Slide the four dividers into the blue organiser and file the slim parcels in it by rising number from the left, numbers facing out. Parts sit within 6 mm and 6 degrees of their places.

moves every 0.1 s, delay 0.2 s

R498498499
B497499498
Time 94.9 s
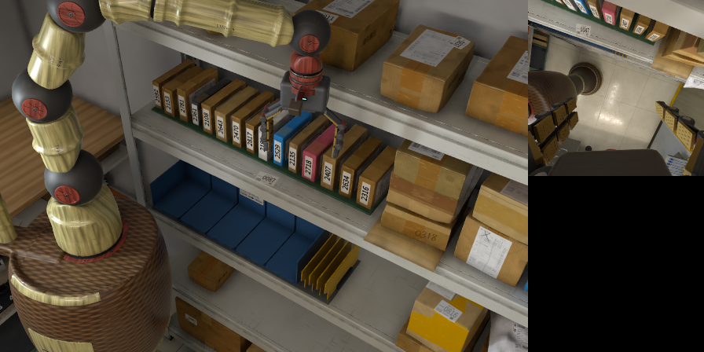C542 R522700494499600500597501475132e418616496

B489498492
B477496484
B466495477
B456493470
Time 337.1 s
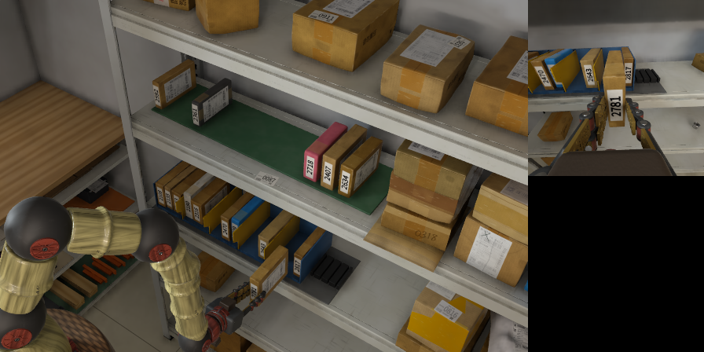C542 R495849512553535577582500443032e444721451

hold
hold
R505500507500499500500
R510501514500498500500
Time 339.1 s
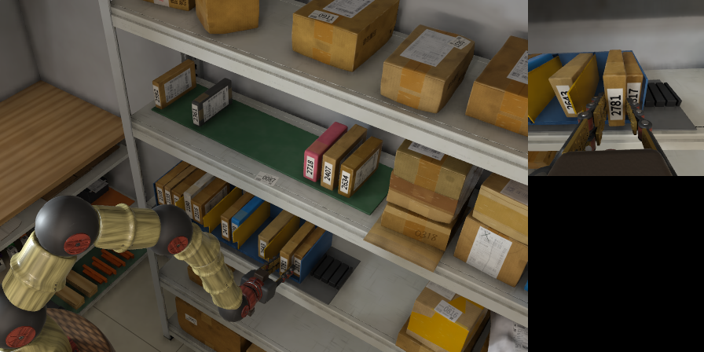C542 R518853540552535578583500445037e449731464

R494497492
R490498485
R489498482500501500500
R491497483501502500500
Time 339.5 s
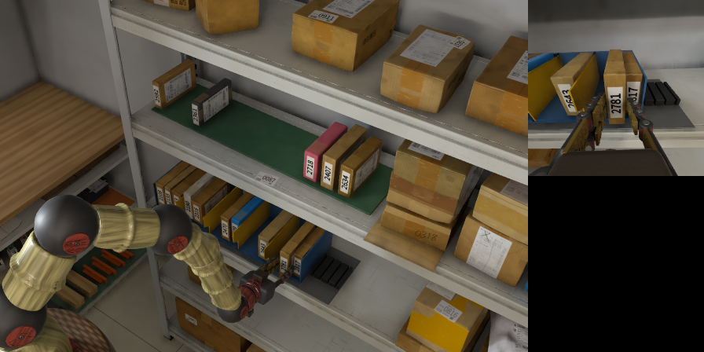C542 R516853537552535578583500445037e449730463

R495498490
R497500496
hold
R499498500500500500463
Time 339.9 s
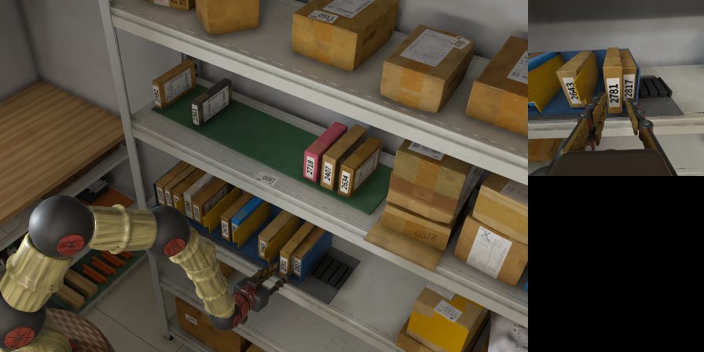C542 R513853532553535577582500443037e448729461

hold
hold
hold
hold
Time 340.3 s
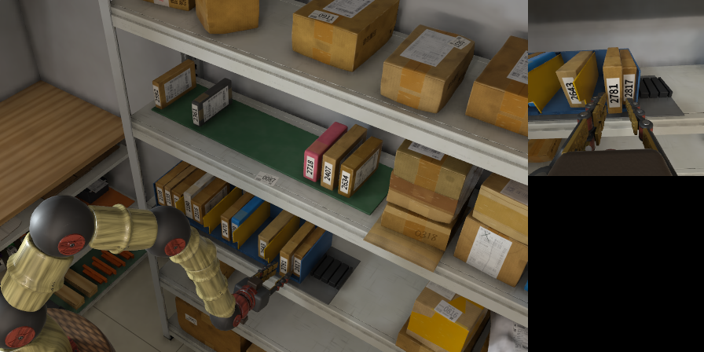C542 R513853532553535577582500443028e448729461

hold
hold
hold
hold
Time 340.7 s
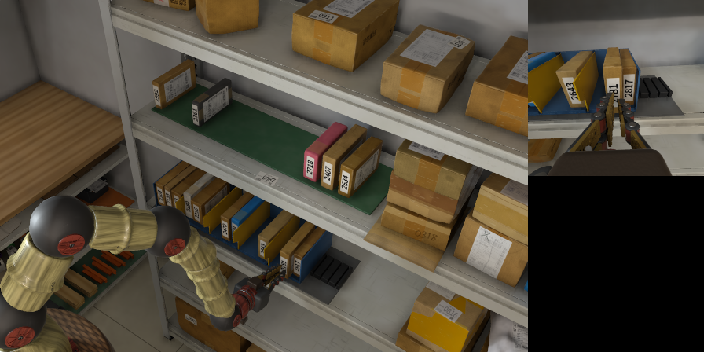C542 R513853532553535577582500443000e448729461

hold
hold
hold
R499497499
